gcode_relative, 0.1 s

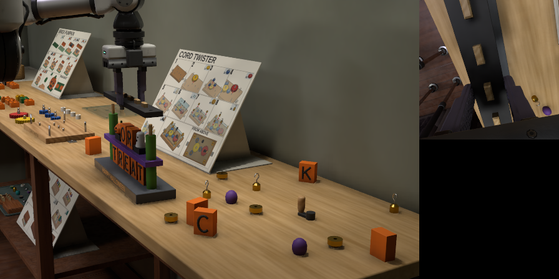R 584 177 198, 0 0 -100, 100 -10 0, 39. Base. Camera 16 -1101 434, 51 83 -23, 86 -52 0

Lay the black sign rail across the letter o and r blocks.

G91 G1 X0.5 Y0.0 Z-0.8 A0.0 B0.0 C0.0 S29.2
